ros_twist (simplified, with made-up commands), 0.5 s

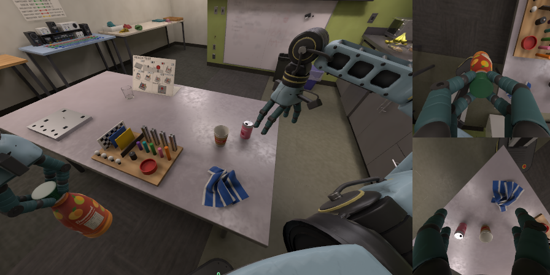R 374 -414 1115, 0 0 -100, 0 100 0, 112, tips 19 -66 131, 19 66 131, -19 66 131, -19 -66 131. L 377 186 1147, -1 0 -100, 74 -67 -1, 16, tips 19 16 130, 19 -16 130, -19 -13 130, -19 12 130. Base. Camera 128 -36 1425, 64 -31 -71, -43 -90 0

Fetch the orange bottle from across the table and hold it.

right_twist: {linear: {x: 0.000, y: 0.001, z: 0.001}, angular: {x: 0.00, y: 0.00, z: 0.00}}
right_gripper: {position: 0.112}
right_thumb: {thumb_x: 0.000, thumb_y: 0.000, thumb_z: 0.000}
right_index: {index_x: 0.000, index_y: 0.000, index_z: 0.000}
right_middle: {middle_x: 0.000, middle_y: 0.000, middle_z: 0.000}
right_ring: {ring_x: 0.000, ring_y: 0.000, ring_z: 0.000}
left_twist: {linear: {x: 0.000, y: 0.001, z: 0.000}, angular: {x: 0.00, y: 0.00, z: 0.00}}
left_gripper: {position: 0.000}
left_thumb: {thumb_x: 0.000, thumb_y: 0.000, thumb_z: 0.000}
left_index: {index_x: 0.000, index_y: 0.000, index_z: 0.000}
left_middle: {middle_x: 0.000, middle_y: 0.000, middle_z: 0.000}
left_ring: {ring_x: 0.000, ring_y: 0.000, ring_z: 0.000}
cmd_vel: {linear: {x: 0.027, y: 0.035}, angular: {z: -0.024}}
